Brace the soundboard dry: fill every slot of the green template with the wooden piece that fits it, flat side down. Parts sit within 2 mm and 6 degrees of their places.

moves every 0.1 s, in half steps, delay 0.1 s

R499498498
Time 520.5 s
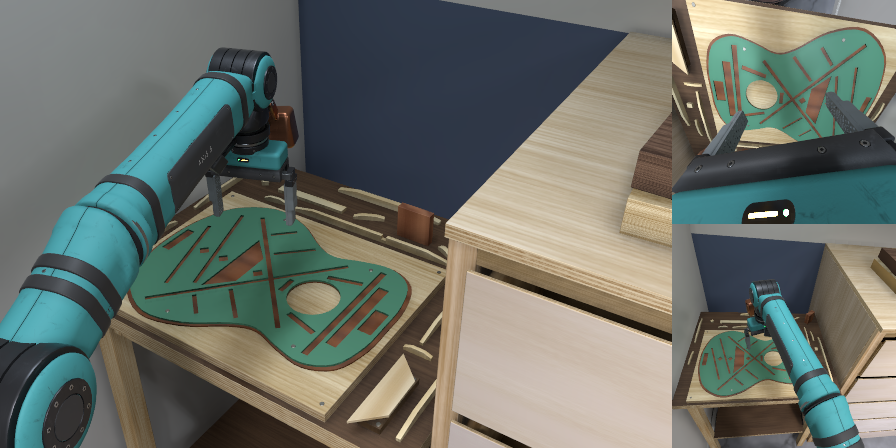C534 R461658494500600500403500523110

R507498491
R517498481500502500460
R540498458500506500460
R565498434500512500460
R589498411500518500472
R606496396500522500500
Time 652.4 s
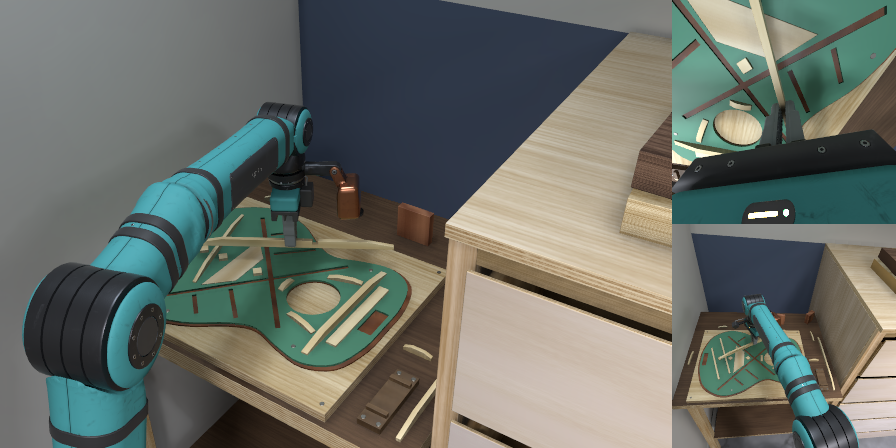C534 R467694522501600500498500600007

R410518425500462500500
R439526448500476500500
R467528471
R487520486
hold
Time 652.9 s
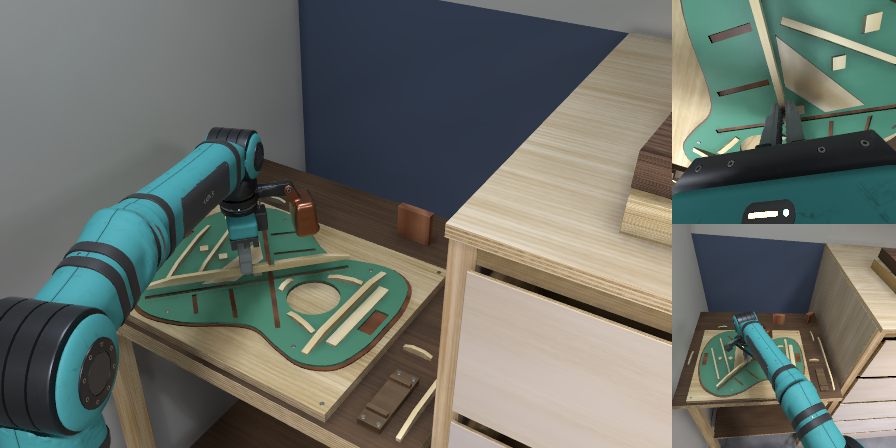C534 R452698510501600500478500597007

hold
hold
hold
hold
hold
R501498497
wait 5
R502502499
R502508499498498501500
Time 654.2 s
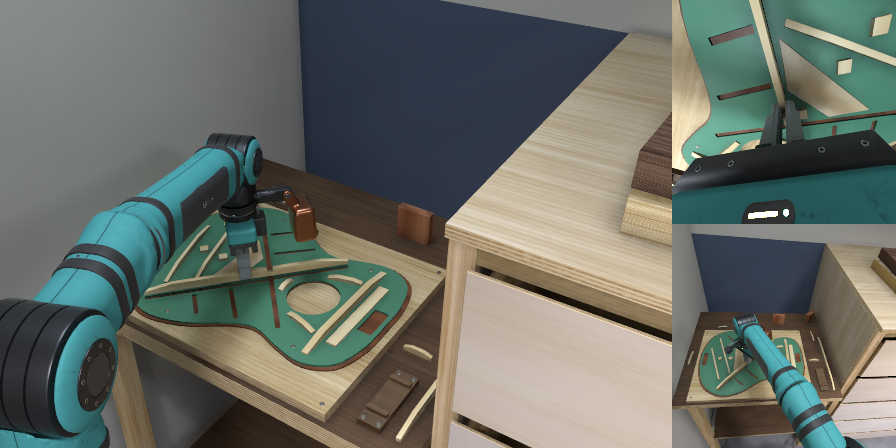C534 R452699510501600500477500597007

R502514499
R499514498
R499512498
R499508498
hold
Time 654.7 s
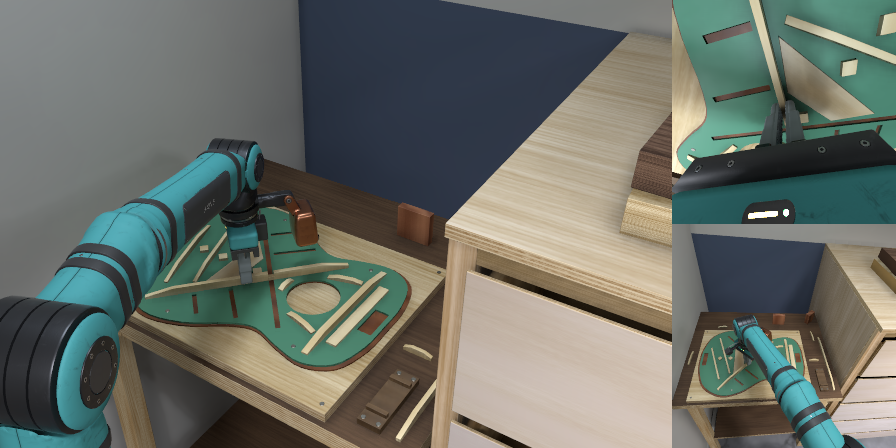C534 R452702510500600499477501597007

hold
hold
R499500498500500500510
R499500498500500500508
hold
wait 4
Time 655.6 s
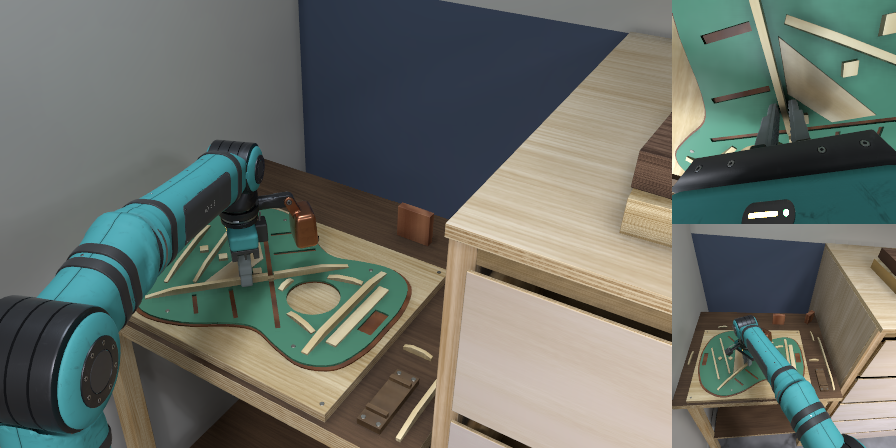C534 R452703510500600499477501597015

hold
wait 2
R501482497
R504466495
R526452485499496498500
R552452470498490497500
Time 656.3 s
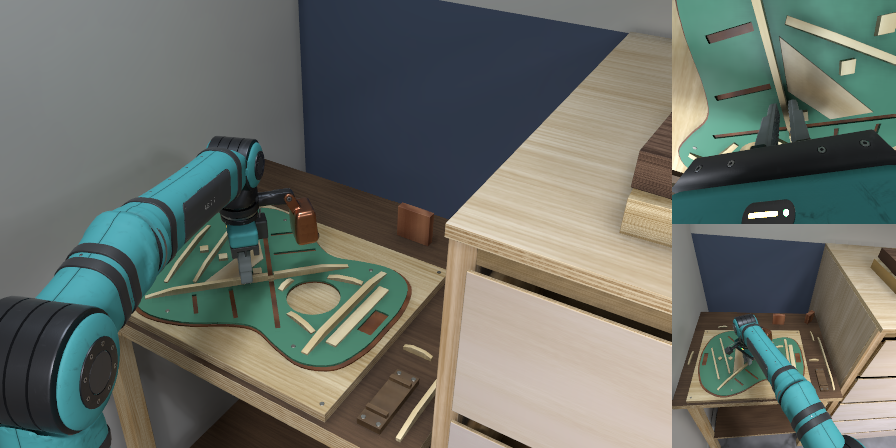C534 R453700510500600499476501597015

R592466451497480495500
R619480435496472493504
R639492425493466492500
R643496420492464491500
R645498419489464490500
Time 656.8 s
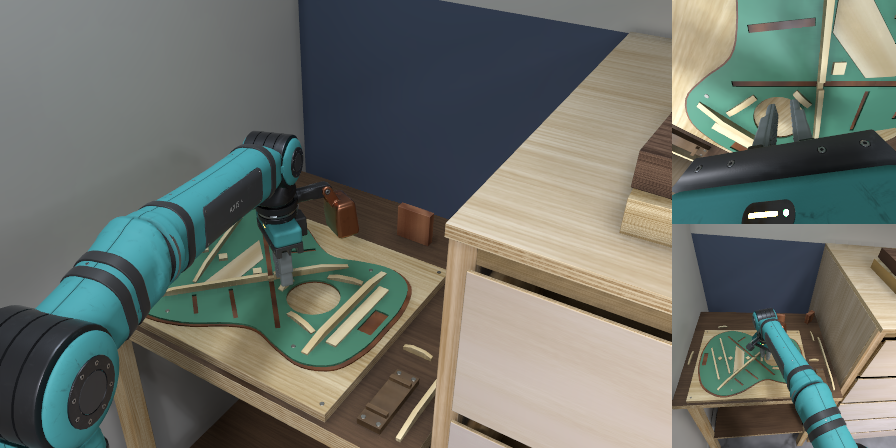C534 R474695499504600497460505592019

R645498419489464490500
R647498418489462490500
R648498420490462492500
R648496420489462490500
R646496421488464491500
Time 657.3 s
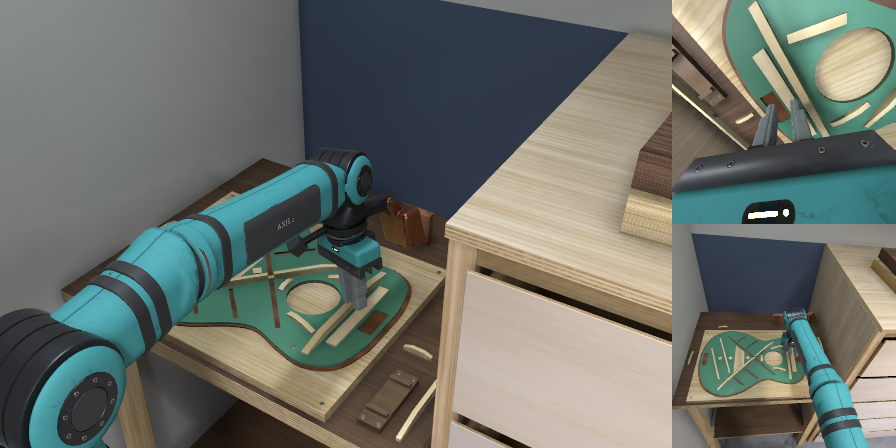C534 R505695482511599492438513577019

R645498419488464491500
R642502421486466492500
R628510430489470493500
R607518442490474494500
R572524460
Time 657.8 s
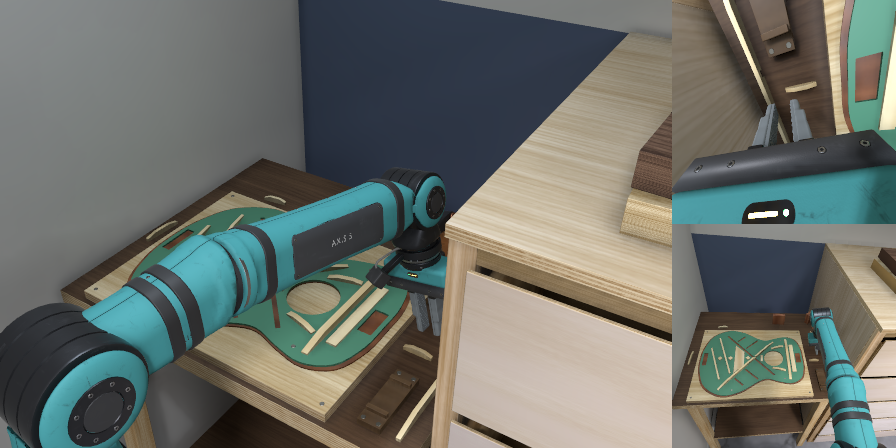C534 R534696466518598488422522559019

R540526477
R515520489
hold
hold
hold
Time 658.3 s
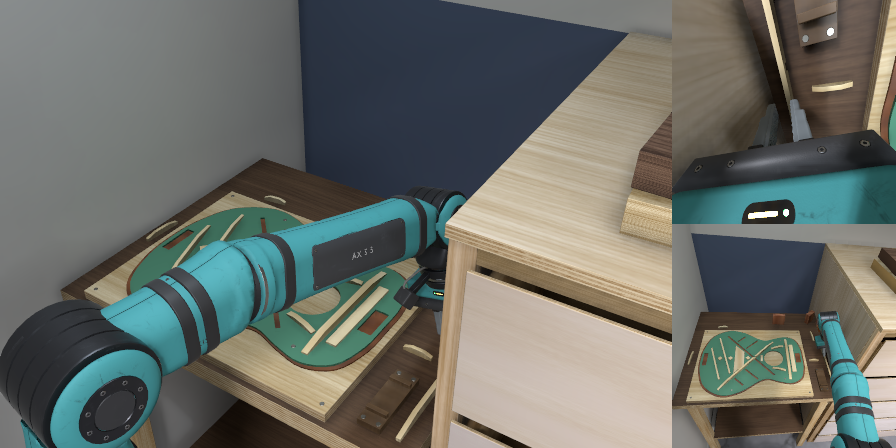C534 R541700462520597486419524554019

hold
hold
hold
R496496500
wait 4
R497512499
R497526499
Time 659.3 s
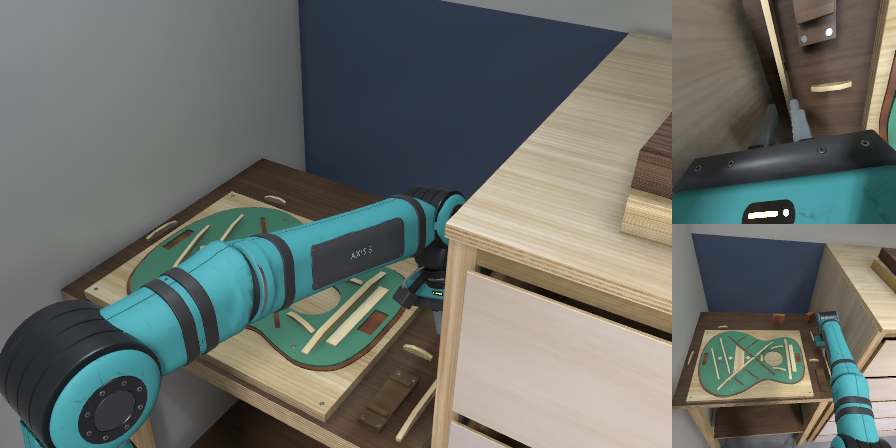C534 R541700463520597487419524554019

R499536498
R499534498
R498528497
R497518499
R497508499
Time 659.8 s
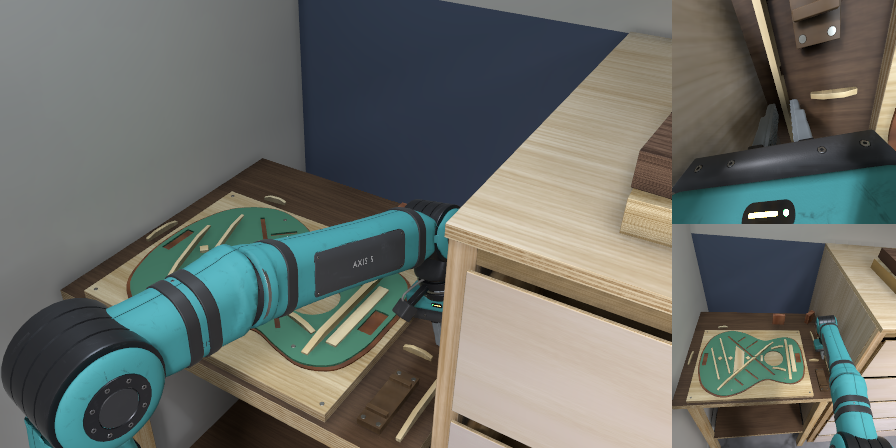C534 R541707463520597486419524554019

R497502499
hold
hold
R497498499500500500488
hold
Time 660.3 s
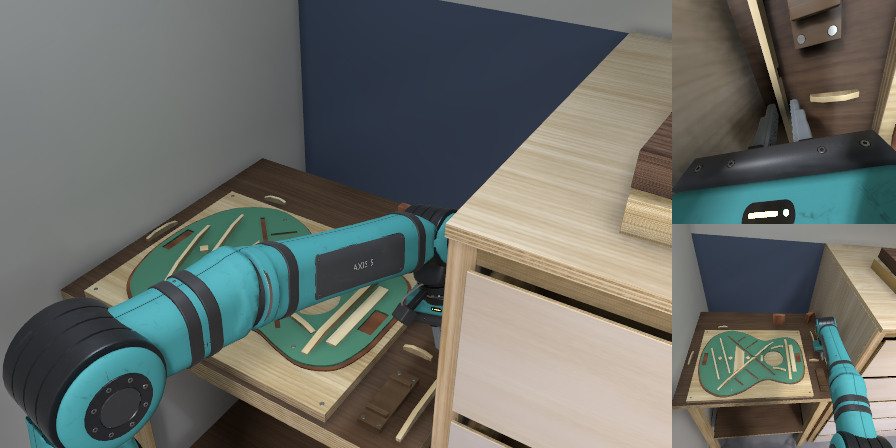C534 R541708463520597487419524554019

hold
hold
R498496497
hold
hold
hold
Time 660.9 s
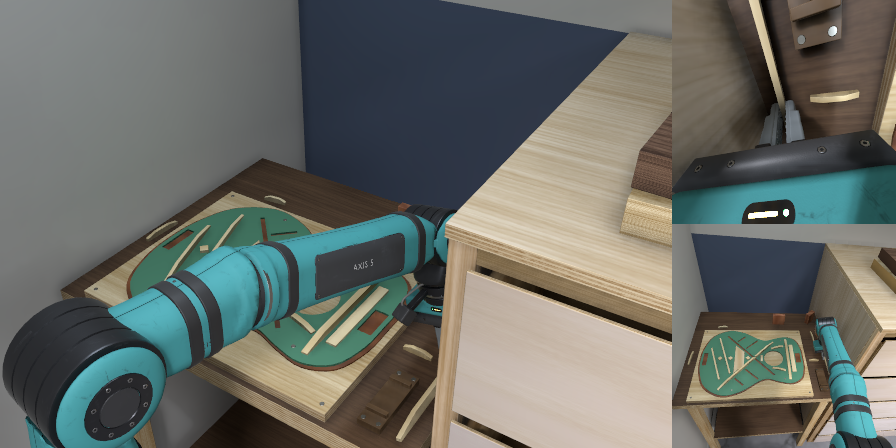C534 R541708463520597486419524554007

R496482500
R491466505500498500500
R470440520501494502500
R444424540500488504500
R414424562500480507500
R394438581499472510500
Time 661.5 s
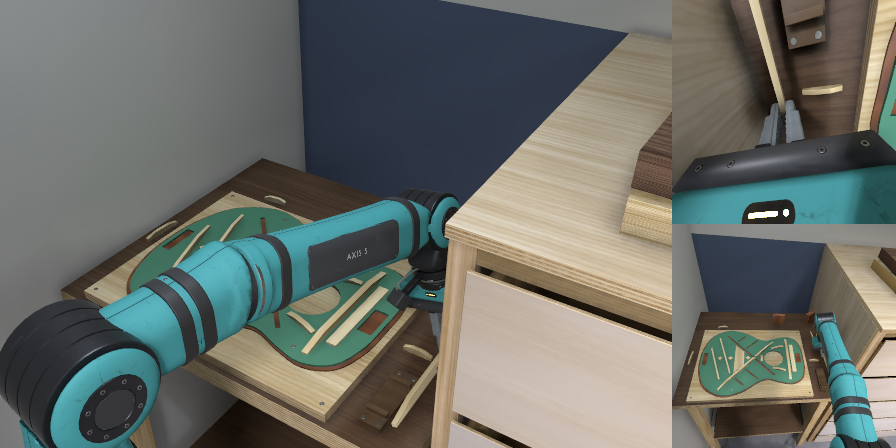C534 R537700465519597487418523552007

R380460591501466513500
R371476596502464515500
R368490598502464515500
R366496600504464514500
R366498600504464514500
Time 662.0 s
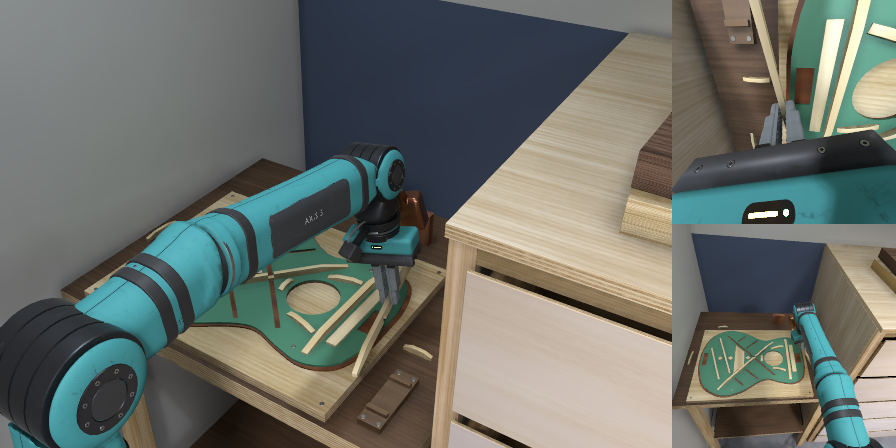C534 R513692484514599491406516531007

R366498600504464514500
R366500600504464514500
R366500600505464513500
R368500598505464513500
R371502596507464512500
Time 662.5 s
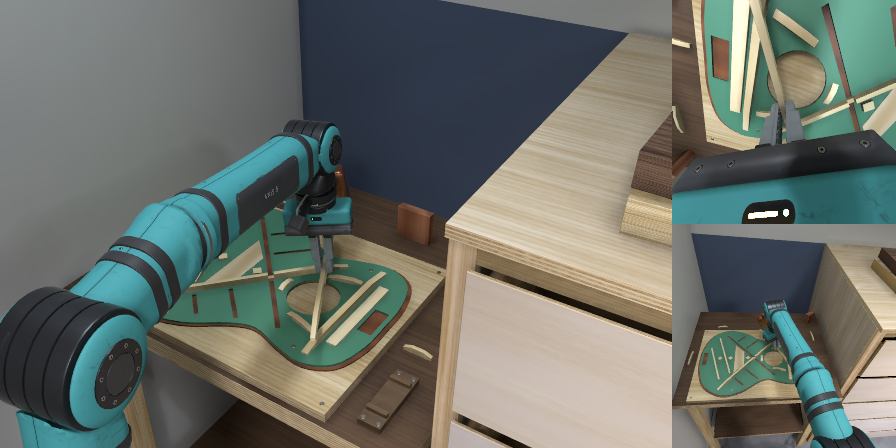C534 R486692505507600496400507506007

R384512587506468510500
R402520574505474509500
R433528548
R462528527
R485522511
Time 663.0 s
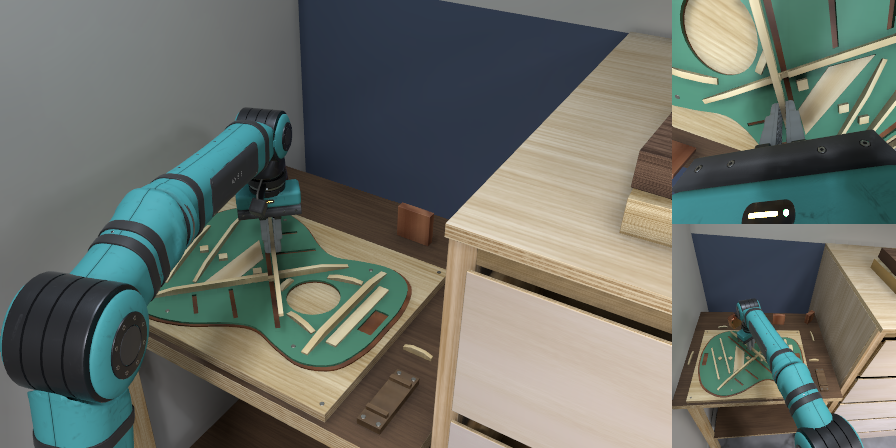C534 R462695523501600499401501484007

hold
hold
R499498498
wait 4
R501498497
hold
hold
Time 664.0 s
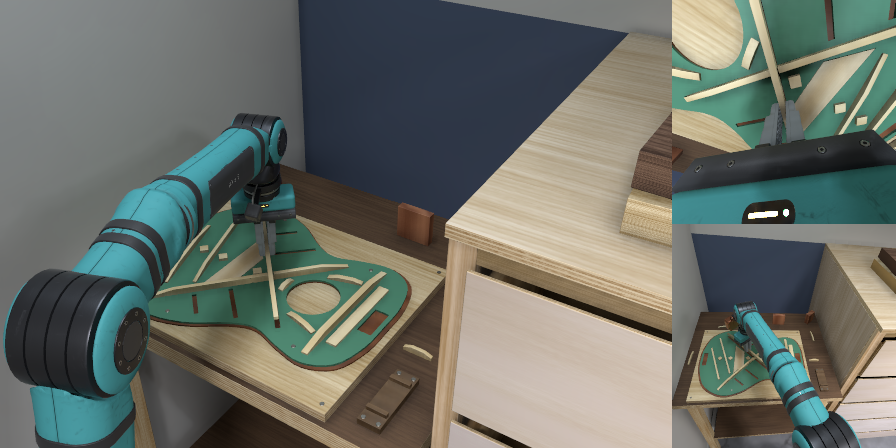C534 R461698524500600500401500484007

R501498497
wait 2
R501504497
R501512497499498503500
R501518497
R499520498
R499516498
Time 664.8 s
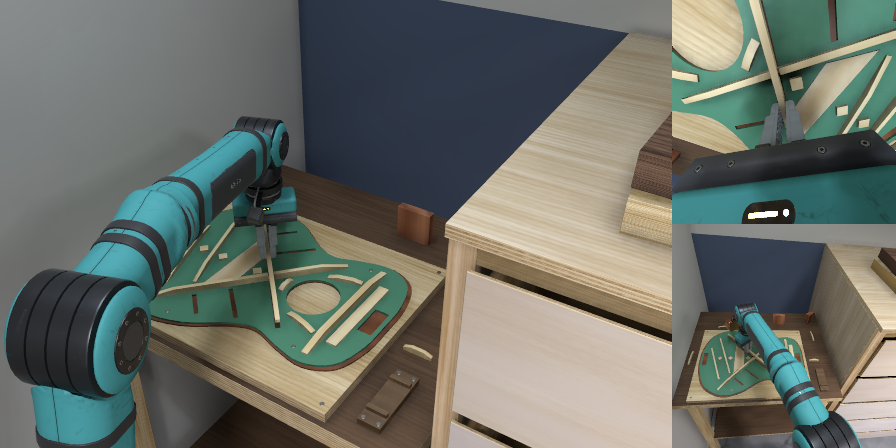C534 R462700524499600500401499483007

R499514498
R501510497
R501508497
R500506496
R501502495
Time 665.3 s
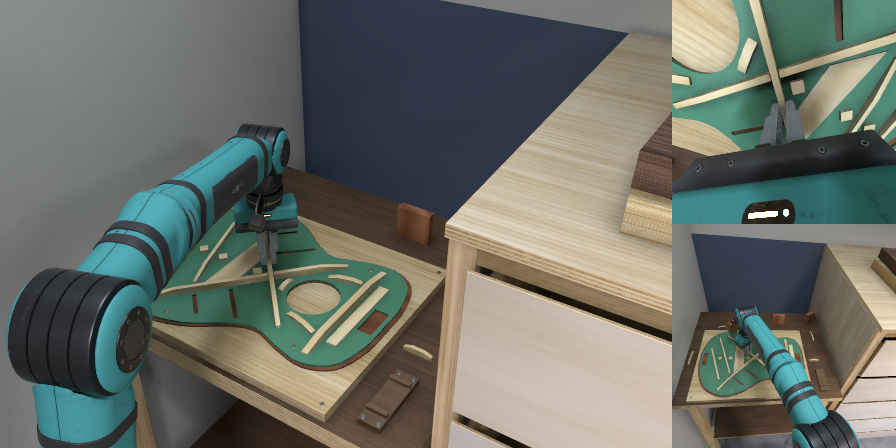C534 R462703524499600499401499483007

hold
hold
R500502496500500500508
hold
R499502498
hold
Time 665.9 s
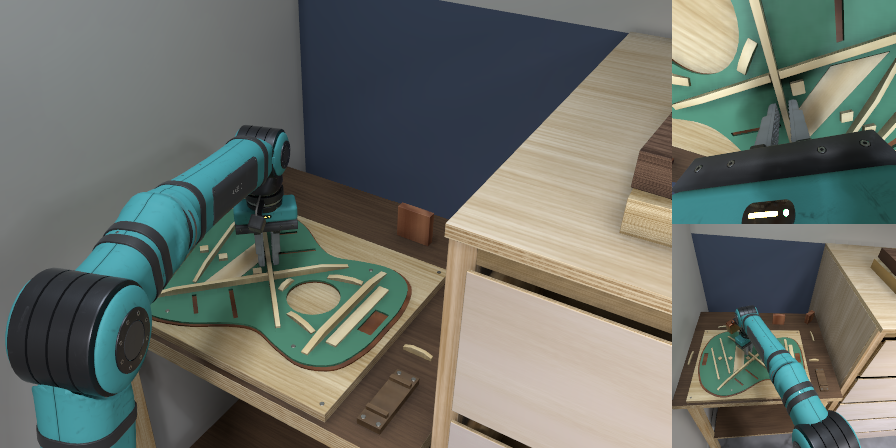C534 R462703524499600500401499483015

hold
hold
hold
R501482497
R502464496500502500500
R521438492500504500500
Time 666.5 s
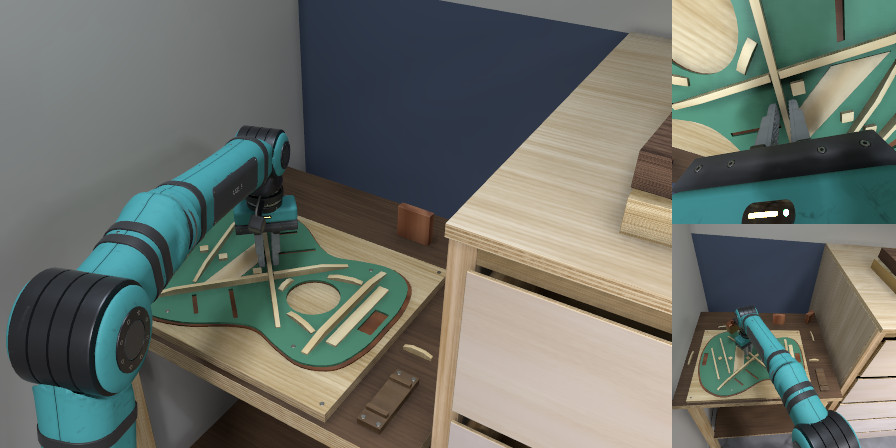C534 R462703524499600500401499483015

R547424489500508500500
R589436478500516500500
R626460470500526500506
R651484465500532500500
R661494461499534498500
